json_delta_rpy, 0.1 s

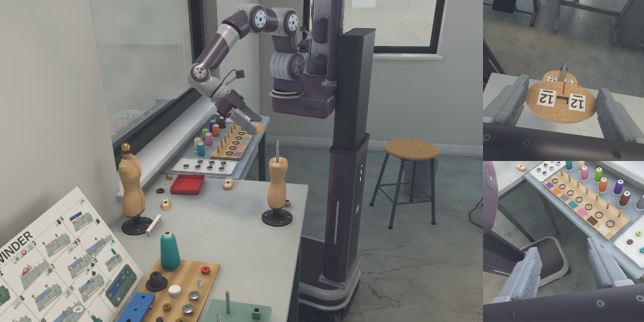R 233 -374 343, 21 73 -65, 96 -28 -2, 60. L 12 550 331, -73 -21 -64, -28 96 0, 86. Base. Camera -556 1642 756, 45 -79 -41, -88 -48 -3

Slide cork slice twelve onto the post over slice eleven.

{"left": {"position": {"x": -12.7, "y": -3.4, "z": -1.4}, "grip": 0.81}}
